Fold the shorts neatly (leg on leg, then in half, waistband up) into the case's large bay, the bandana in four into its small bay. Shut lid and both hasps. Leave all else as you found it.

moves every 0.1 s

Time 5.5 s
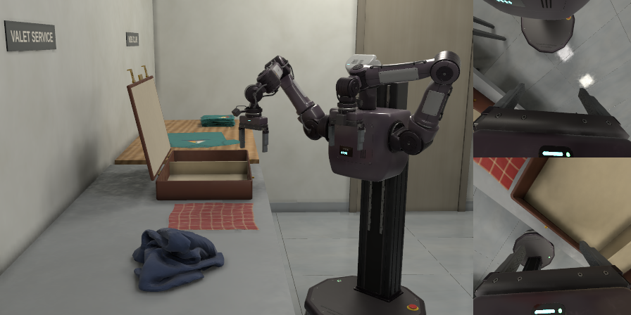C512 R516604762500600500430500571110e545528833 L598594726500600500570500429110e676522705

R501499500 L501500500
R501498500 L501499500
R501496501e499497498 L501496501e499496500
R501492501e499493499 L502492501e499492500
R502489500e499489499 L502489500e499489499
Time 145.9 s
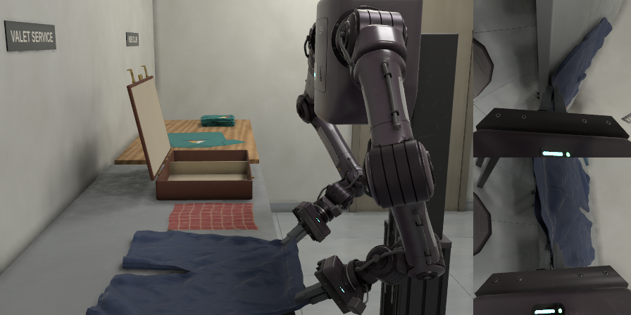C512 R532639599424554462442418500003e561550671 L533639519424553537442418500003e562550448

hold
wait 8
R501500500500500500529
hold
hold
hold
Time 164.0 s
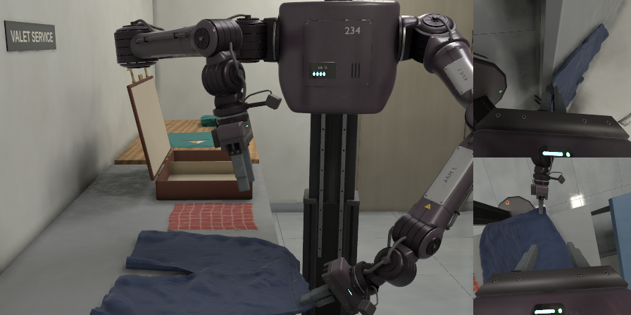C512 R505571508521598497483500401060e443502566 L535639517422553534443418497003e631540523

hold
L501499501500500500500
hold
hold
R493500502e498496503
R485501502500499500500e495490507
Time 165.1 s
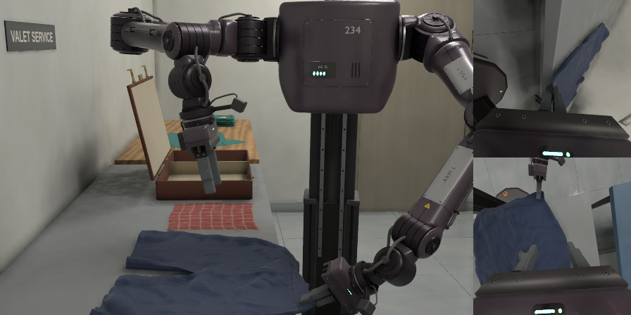C512 R486572510520598496488498401060e438494576 L535639517422553534443418497003e631540523

R461503503499497501500e495494515
R460503504499497501500e495500515
R458503504499497501500
R458503504499497501500
R458503504499497501500
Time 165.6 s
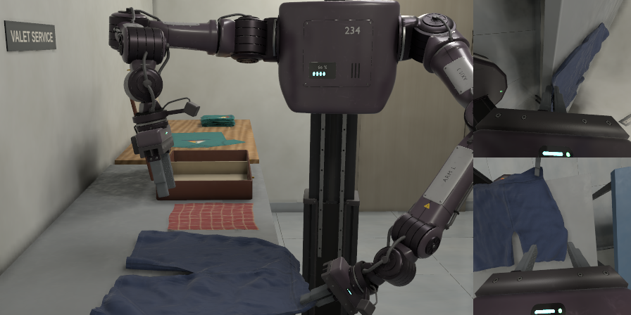C512 R462575511519598495494497400060e435493585 L535639517422553534443418497003e631540523

R459503505499497501500
R461503504500498501500
R463503504500498501500
R466503503499497501500
R469502503
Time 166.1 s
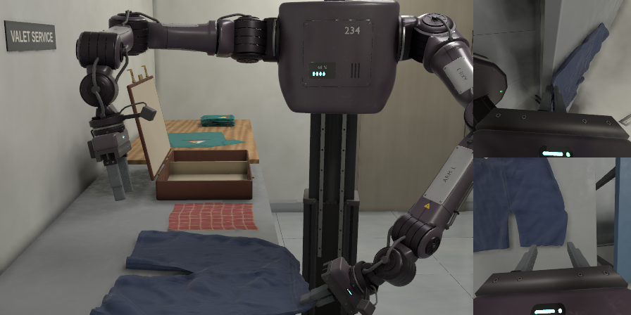C512 R440577513519598495499495400060e434495589 L535639517422553534443418497003e631540523

R473501503499498501500
R478501503
R484500502499499501500e502497494
R492500501
R499499501500500501500
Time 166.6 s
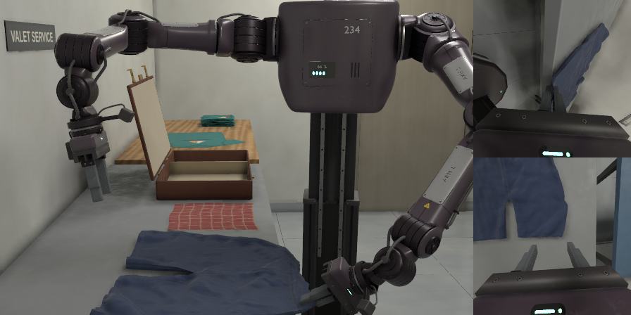C512 R431578514518598495501494400060e434494588 L535639517422553534443418497003e631540523

hold
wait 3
R502498501
hold
R502498501
hold
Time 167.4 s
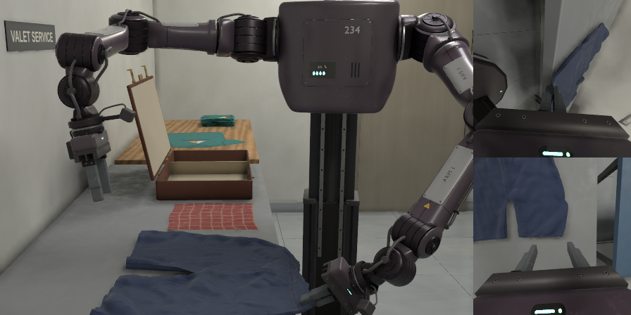C512 R431578514517598495501495400060e434494588 L535639517422553534443418497003e631540523

hold
R501505499500500501500
R501512496
R502518494501500502500
R502522492501500503500
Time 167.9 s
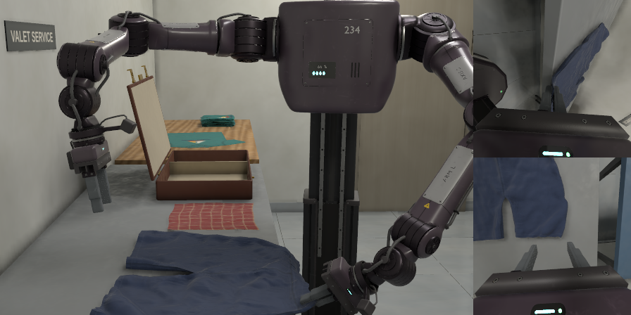C512 R431584511515599496501496400060e435495585 L535639517422553534443418497003e631540523

R501526492501500504500
R501527491502500504500
R502529490502500504500
R502532489501500504500
R501533490501500504500
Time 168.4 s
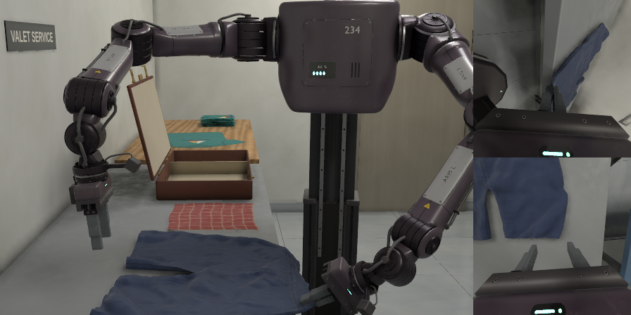C512 R431601505508600499501499400060e439500574 L535639517422553534443418497003e631540523

R501533490501500505500e514512473
R501532490501500504500
R501531491501500504500
R501531493501500503500
R502529495501500503500
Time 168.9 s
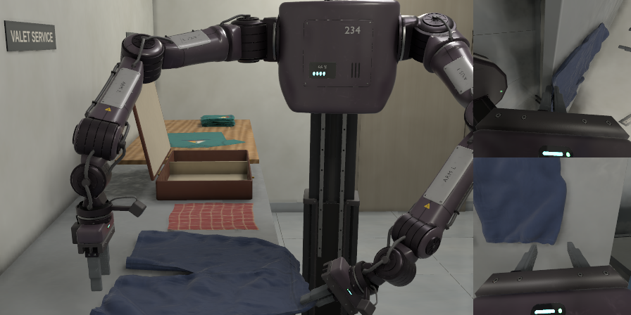C512 R431620500502600502501502400060e447509561 L535639517422553534443418497003e631540523

R501526497
R501523498
R501520500
R502519501
R502519501
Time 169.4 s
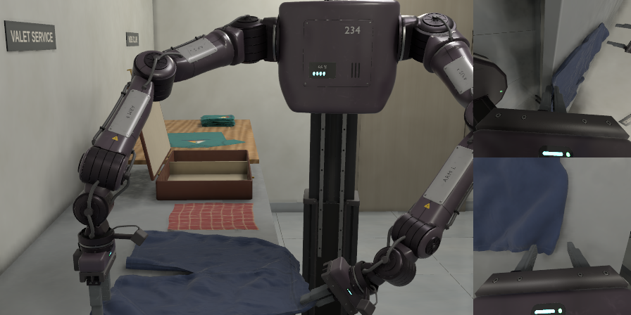C512 R431633499501600503501503400060e454518555 L535639517422553534443418497003e631540523

R502518501
R501516502
R501515501
R501512502
R502508502
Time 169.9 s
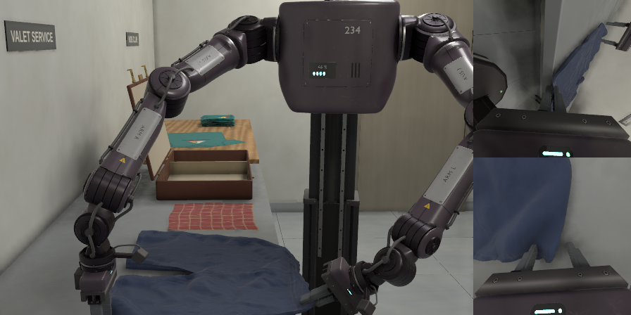C512 R431642499501600503501503400060e461527551 L535639517422553534443418497003e631540523

R502504502
R502500502
hold
hold
R502499502500500501493
hold
